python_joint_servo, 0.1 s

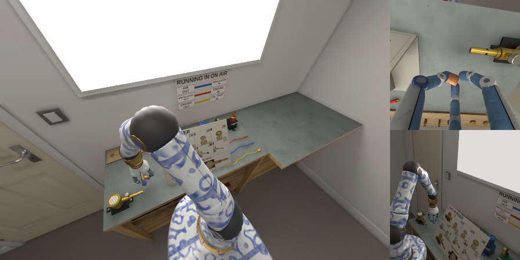R joints -36 29 -2 116 2 33 -35, 412 236 76, 4 3 -100, 40 92 4, 18, tips 0 -18 147, 15 8 146, -14 8 147. Torso joints 583. Base. Camera 14 118 759, 64 -29 -71, -42 -91 0
arm.servo_j([-0.621, 0.508, -0.038, 2.017, 0.039, 0.571, -0.607])
arm.gripper.move(0.018)
arm.move_thumb(0.000, -0.018, 0.147)
arm.move_index(0.015, 0.008, 0.146)
arm.move_middle(-0.014, 0.008, 0.147)
torso.move(0.583)
base.move(0.000, 0.000, 0.000)

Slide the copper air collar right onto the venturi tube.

arm.servo_j([-0.606, 0.477, 0.036, 2.091, -0.020, 0.568, -0.769])
arm.gripper.move(0.003)
arm.move_thumb(0.000, -0.016, 0.146)
arm.move_index(0.012, 0.007, 0.145)
arm.move_middle(-0.012, 0.007, 0.146)
